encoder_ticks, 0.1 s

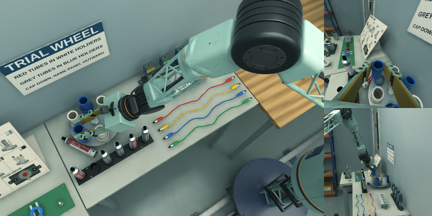R joints -45 56 101 -33 -32 16, 703 805 1070, 33 73 -60, 91 -41 -1, 44. Torso joints 332. Base. Camera 263 751 2099, 31 -24 -92, -53 -85 4
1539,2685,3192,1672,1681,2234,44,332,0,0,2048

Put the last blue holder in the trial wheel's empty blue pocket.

1549,2729,3165,1690,1659,2209,39,333,0,0,2048
